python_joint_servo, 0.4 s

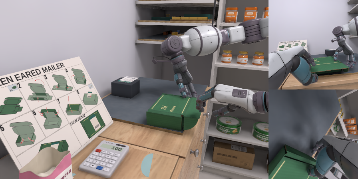R joints 86 35 -80 80 96 -103 133, 656 -123 66, -41 64 -65, -28 -77 -58, 52, tips 21 21 153, 30 94 155, 6 94 154. L joints 16 41 -37 136 -22 -52 84, 534 72 106, 51 -44 -74, -86 -21 -46, 32, tips 21 -32 153, 30 -84 155, 5 -84 154. Torso joints 512. Base. Camera 466 859 422, 40 -86 -31, -90 -43 1
right.servo_j([1.493, 0.617, -1.396, 1.405, 1.670, -1.793, 2.330])
right.gripper.move(0.052)
right.move_thumb(0.021, 0.021, 0.153)
right.move_index(0.030, 0.094, 0.155)
right.move_middle(0.006, 0.094, 0.154)
left.servo_j([0.276, 0.708, -0.649, 2.382, -0.379, -0.912, 1.471])
left.gripper.move(0.032)
left.move_thumb(0.021, -0.032, 0.153)
left.move_index(0.030, -0.084, 0.155)
left.move_middle(0.005, -0.084, 0.154)
torso.move(0.512)
base.move(0.000, 0.000, 0.000)

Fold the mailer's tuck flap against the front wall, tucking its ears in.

right.servo_j([1.494, 0.615, -1.397, 1.403, 1.669, -1.795, 2.331])
right.gripper.move(0.050)
right.move_thumb(0.022, 0.023, 0.153)
left.servo_j([0.223, 0.722, -0.491, 2.454, -0.225, -1.050, 1.620])
